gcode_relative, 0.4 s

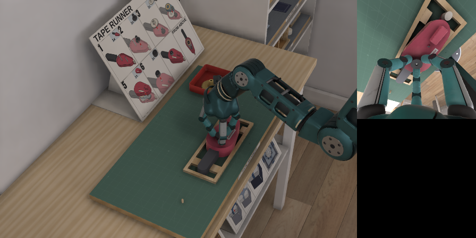R 497 31 73, 0 0 -100, -95 -31 0, 25, tips 0 -20 152, 18 10 152, -19 11 152. Camera -172 821 1098, 53 -50 -68, -71 -70 -3

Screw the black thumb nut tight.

G91 G1 X0.0 Y0.1 Z0.0 A0.1 B-0.2 C46.3 S31.3
M100 (thumb) 0.0 -3.2 0.2
M100 (index) 1.6 1.6 0.4
M100 (middle) -3.3 1.5 0.1
